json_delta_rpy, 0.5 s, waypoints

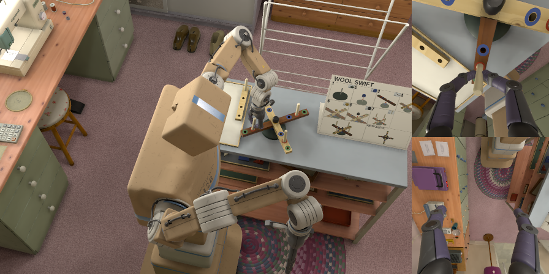R 390 -243 555, 3 0 -100, 0 100 0, 126, tips 0 -74 146, 0 74 147. L 202 457 104, -3 1 -100, 70 -71 -3, 6, tips 0 10 145, 0 -13 146. Base. Camera 246 -703 1793, -12 52 -84, 97 23 0

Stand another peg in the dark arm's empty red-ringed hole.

{"right": {"position": {"x": -0.7, "y": 0.4, "z": 0.1}, "rotation": {"roll": 0.1, "pitch": 0.0, "yaw": 0.0}, "thumb": {"thumb_x": 0.0, "thumb_y": 0.1, "thumb_z": 0.0}, "index": {"index_x": 0.0, "index_y": -0.1, "index_z": 0.0}}, "left": {"position": {"x": -1.8, "y": -0.6, "z": -0.6}, "rotation": {"roll": -0.1, "pitch": 0.2, "yaw": -35.4}, "grip": 0.00, "thumb": {"thumb_x": 0.0, "thumb_y": -26.9, "thumb_z": -16.6}, "index": {"index_x": 0.0, "index_y": 42.0, "index_z": -29.0}}}
